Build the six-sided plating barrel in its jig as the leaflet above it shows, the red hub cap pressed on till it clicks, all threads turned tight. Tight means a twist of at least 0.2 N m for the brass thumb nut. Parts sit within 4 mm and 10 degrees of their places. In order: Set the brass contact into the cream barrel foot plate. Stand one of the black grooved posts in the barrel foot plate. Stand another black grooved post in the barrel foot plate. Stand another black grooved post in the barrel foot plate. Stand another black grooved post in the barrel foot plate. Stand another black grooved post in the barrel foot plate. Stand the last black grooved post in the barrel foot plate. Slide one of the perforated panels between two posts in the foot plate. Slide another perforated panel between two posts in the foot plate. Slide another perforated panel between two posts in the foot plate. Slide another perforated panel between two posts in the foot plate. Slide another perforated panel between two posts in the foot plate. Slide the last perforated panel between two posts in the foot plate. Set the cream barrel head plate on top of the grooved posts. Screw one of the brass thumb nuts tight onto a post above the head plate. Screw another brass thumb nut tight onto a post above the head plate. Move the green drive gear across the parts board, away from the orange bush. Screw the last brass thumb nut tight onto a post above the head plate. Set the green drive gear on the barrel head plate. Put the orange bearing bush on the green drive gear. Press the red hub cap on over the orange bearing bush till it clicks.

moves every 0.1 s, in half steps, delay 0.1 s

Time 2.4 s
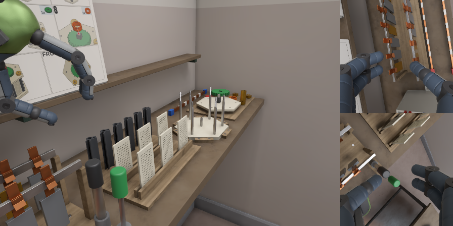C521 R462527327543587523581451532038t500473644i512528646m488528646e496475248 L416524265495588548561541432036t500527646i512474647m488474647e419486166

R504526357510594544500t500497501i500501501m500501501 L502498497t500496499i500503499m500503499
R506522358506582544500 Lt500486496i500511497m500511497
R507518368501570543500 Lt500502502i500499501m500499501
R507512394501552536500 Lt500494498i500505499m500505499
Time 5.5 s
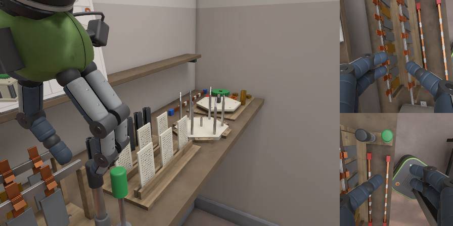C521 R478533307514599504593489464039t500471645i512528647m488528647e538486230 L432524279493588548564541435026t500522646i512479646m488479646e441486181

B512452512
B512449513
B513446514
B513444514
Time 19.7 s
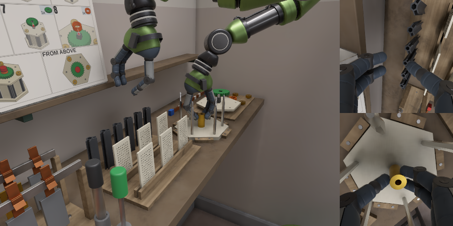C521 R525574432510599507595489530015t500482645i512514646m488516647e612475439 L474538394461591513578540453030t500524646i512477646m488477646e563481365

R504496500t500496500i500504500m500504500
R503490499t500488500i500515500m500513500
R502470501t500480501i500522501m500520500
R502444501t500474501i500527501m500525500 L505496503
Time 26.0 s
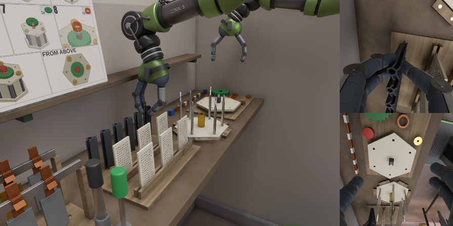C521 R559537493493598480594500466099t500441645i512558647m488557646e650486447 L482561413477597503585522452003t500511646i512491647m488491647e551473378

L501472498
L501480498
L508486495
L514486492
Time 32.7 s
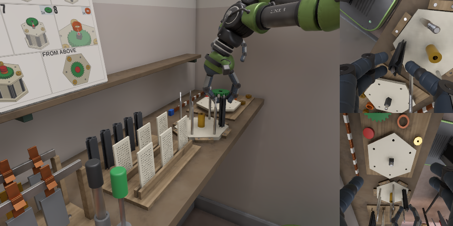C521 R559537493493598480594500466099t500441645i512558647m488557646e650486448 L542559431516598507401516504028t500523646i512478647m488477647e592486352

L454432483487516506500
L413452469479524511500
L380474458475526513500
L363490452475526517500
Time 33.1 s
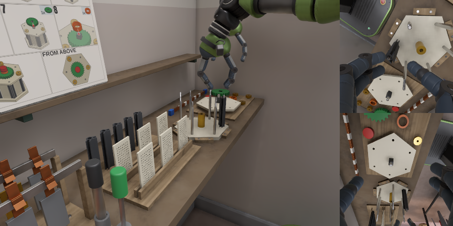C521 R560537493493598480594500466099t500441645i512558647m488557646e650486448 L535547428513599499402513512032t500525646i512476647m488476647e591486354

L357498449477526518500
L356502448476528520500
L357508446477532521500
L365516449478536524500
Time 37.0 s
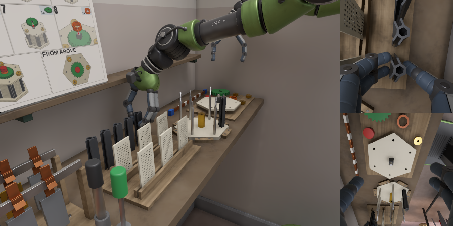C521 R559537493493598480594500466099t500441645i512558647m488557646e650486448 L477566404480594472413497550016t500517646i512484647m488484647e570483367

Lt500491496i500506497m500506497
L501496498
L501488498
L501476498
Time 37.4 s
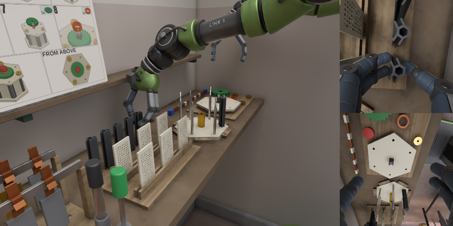C521 R559537493493598480594500466099t500441645i512558647m488557646e650486448 L477566404480594472413497550014t500516645i512484646m488484646e570483367

L503468499m500507498
L503466499
L503472499
L503480499
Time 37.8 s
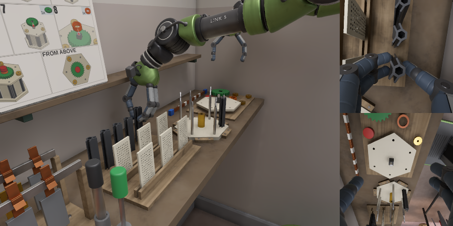C521 R559537493493598480594500466099t500441645i512558647m488557646e650486448 L477561404480594472413497550014t500516645i512484646m488484646e572483366

L508486495
L512486491
L517474487502498501500
L517458487504496500500
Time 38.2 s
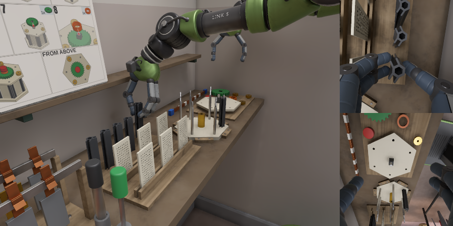C521 R559538493493598480594500466099t500441645i512558647m488557646e650486448 L478559404480594472413497550014t500516645i512484646m488484646e574484365

L514444490506492499500
L511436497506490499500
L521432515503484499500
L537428539497478501500
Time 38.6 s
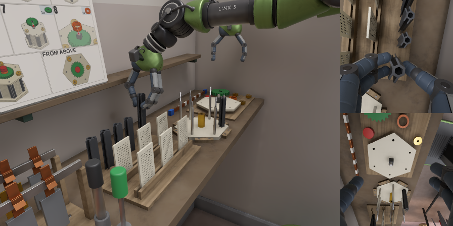C521 R560537493493598480594500466099t500441645i512558647m488557646e650486448 L480549402482595474411495546014t500516645i512484646m488484646e578485362

L560428566496474500500
L578430584496470500500
L590436594497470501500
L593442596498468499500
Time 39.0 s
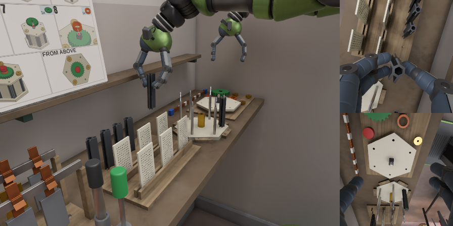C521 R559538493493598480594500466099t500441645i512558647m488557646e650486448 L488539412485594470406496534014t500516645i512484646m488484647e578484365

L592456595498466499500
L585472591498464499500
L561502564498468499500
L536522537498476499500
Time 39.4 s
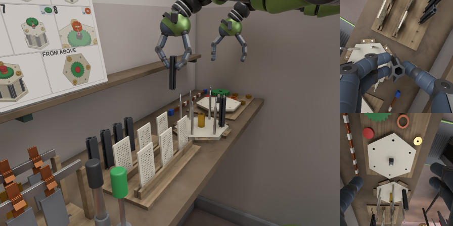C521 R560537493493598480594500466099t500441645i512558647m488557646e650486448 L504531428491594467401496514014t500516645i512484646m488484647e577483374

L514526511
L505514503501494498500
L502504497
hold
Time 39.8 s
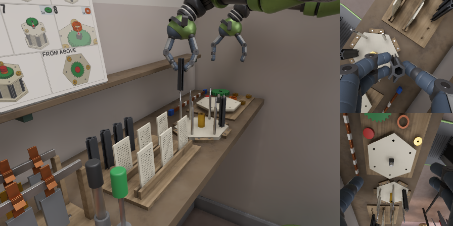C521 R559538494493598480594500466099t500441645i512558647m488557646e650486448 L509534433495594465400496504014t500516645i512484646m488484647e576481379

hold
hold
hold
L501500498502500497500
L499502497501502494500
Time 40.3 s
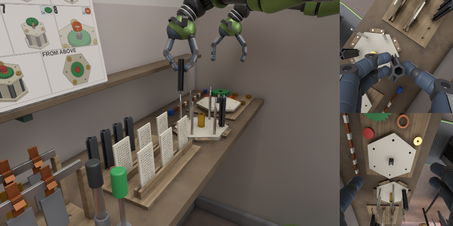C521 R560537493493598480594500466099t500441645i512558647m488557646e650486448 L509534433496594466400497503014t500516645i512484646m488484647e576481379

L499504497
L499504497
L501506498501500498500
L501506498
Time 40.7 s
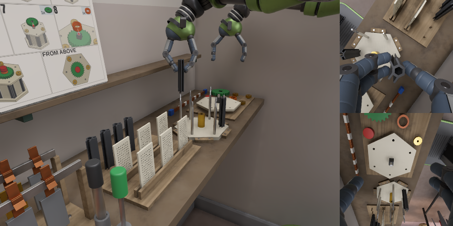C521 R559537493493598480594500466099t500441645i512558647m488557646e650486448 L508535433498594467400500504014t500516645i512484646m488484647e575481379

L501508498
L501508498
L501506498
hold
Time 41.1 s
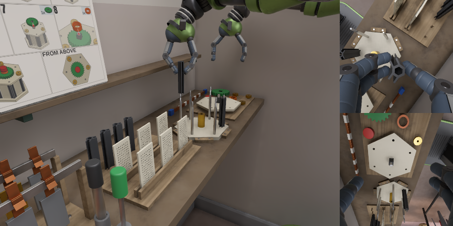C521 R560537493493598480594500466099t500441645i512558647m488557646e650486448 L509537433499594467400500504014t500516645i512484646m488484647e575481379

hold
hold
L501534498
L501570498
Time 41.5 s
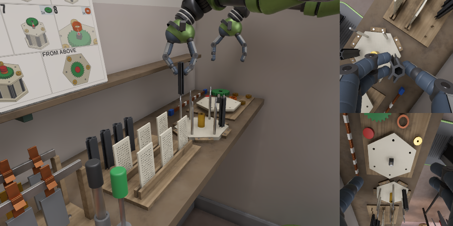C521 R560537493493598480594500466099t500441645i512558647m488557646e650486448 L508538433499594467400500504014t500516645i512484646m488484647e575481379

L501600498
L501604498502500501500
L501606498
L502600497
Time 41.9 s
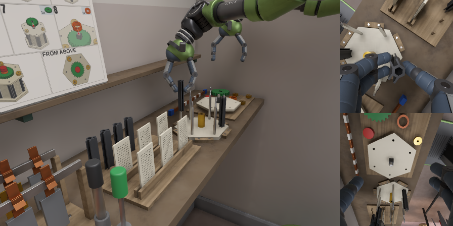C521 R559538493493598480594500466099t500441645i512558647m488557646e650486448 L508556433499594467400500504014t500516645i512484646m488484647e573480382

L501574498
L501542498
L501516498
hold
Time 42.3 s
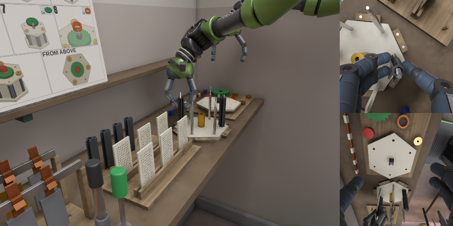C521 R559538493493598480594500466099t500441645i512558647m488557646e650486448 L508566433499594467400500504014t500515645i512484646m488484647e571478385

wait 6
L502502497t500497499i500503499m500504499
Lt500500499i500501500m500501500
Lt500502500i500498500m500498500
L501500498t500502500i500497500m500497500
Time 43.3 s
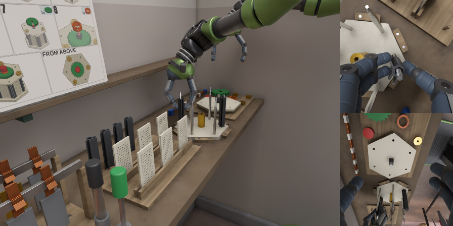C521 R560537493493598480594500466099t500441645i512558647m488557646e650486448 L508566433498594467400500504016t500517645i512484646m488484647e571478385

L501498498t500503500i500496500m500496500
L500492500t500506500i500494500m500494500
L501472498t500506500
L501448498
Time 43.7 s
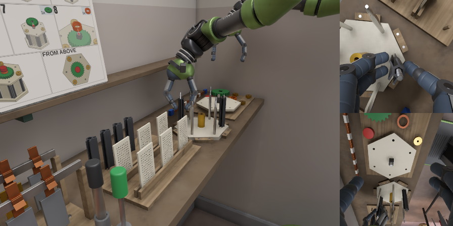C521 R559538493493598480594500466099t500441645i512558647m488557646e650486448 L508566433499594467400500504023t500520645i512480646m488480647e571478385

L502422497
L500408496500496500500
L496414491503478499500
L486428484505454496500
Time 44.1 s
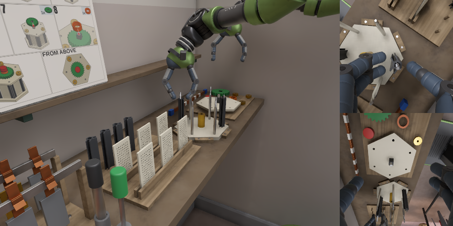C521 R560537493493598480594500466099t500441645i512558647m488557646e650486448 L508555433498595468400500503030t500524645i512477646m488477647e574480381

L473452471510422495500
L460468459515398495500
L453482447517384496500
L449486442517380499500
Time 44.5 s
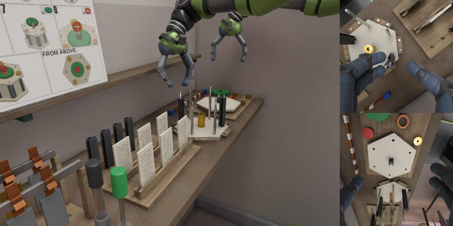C521 R560537493493598480594500466099t500441645i512558647m488557646e650486448 L505545429512596475406503465030t500524645i512476646m488476647e569478382

L449490438517380503500
L449492438515380507500
L450496436514380508500
L451496439511380512500
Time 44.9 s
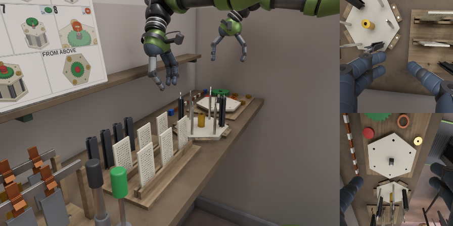C521 R559537493493598480594500466099t500441645i512558647m488557646e650486447 L495544418520598502462510408030t500524645i512476646m488476647e557476379

L453500440511380516500
L455502444512380519500
L458508446510380522500
L464514452507382523500
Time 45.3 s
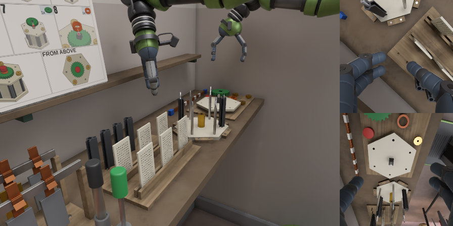C521 R559538493493598480594500466099t500441645i512558647m488557646e650486447 L486544409502598519531517406030t500524645i512476646m488476647e555477372

L472524461499386516500
L479534473496398507500
L482548487496430502500
L487560499
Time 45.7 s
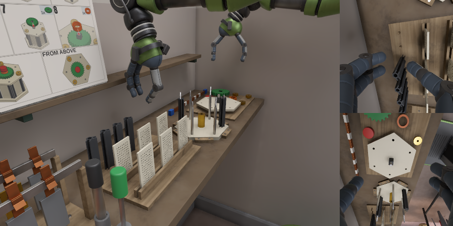C521 R560537493493598480594500466099t500441645i512558647m488557646e650486448 L480549402482598513580522444030t500524645i512476646m488476647e554476370

L487562506
L486552508
L489538507
L492524505
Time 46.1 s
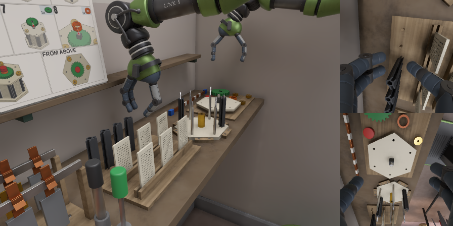C521 R559537493493598480594500466099t500441645i512558647m488557646e650486448 L478559403481598511585522452030t500524645i512476646m488476647e548473373

hold
hold
L503500499
hold
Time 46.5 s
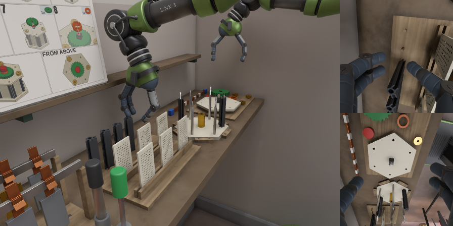C521 R559537493493598480594500466099t500441645i512558647m488557646e650486447 L477561404481598511585522451030t500524645i512476646m488476647e547472373

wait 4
L502496501
hold
hold
L490502478500498500500
L480504457
